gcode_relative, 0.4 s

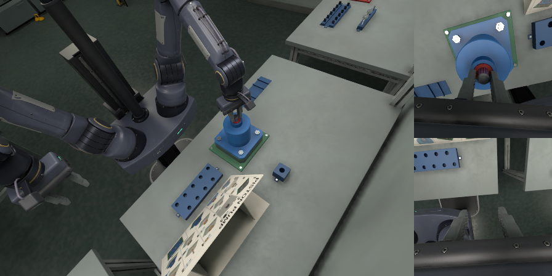R 302 -320 1202, 0 0 -100, 0 -100 0, 50. L 411 202 1012, 0 0 -100, -34 -94 0, 24. Base. Camera 733 -143 1649, -46 27 -84, 74 65 -19

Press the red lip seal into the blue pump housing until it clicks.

T1 G91 G1 X-0.5 Y0.1 Z0.1
T2 G91 G1 X-16.6 Y9.3 Z79.1 A0.0 B0.2 C0.0 S63.6
